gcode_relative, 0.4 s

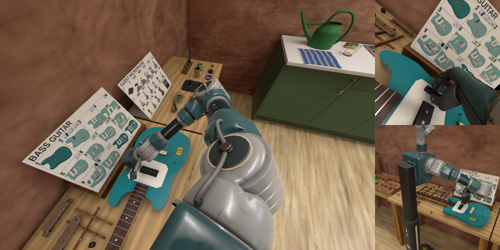R 461 -143 80, 3 4 -100, 95 30 4, 13, tips 17 31 124, 25 60 125, 7 59 125, -10 43 56, -22 42 51. Base. Head -57 53. Camera 94 -67 768, 33 -51 -80, -84 -54 0

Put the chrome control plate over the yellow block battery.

G91 G1 X0.3 Y0.6 Z16.1 A0.0 B0.0 C0.0 S24.2
M100 (thumb) -1.7 -3.0 0.1
M100 (index) -0.9 6.6 0.3
M100 (middle) -1.1 7.0 0.3
M100 (ring) 0.2 -2.7 7.1
M100 (little) 0.0 -1.3 4.6
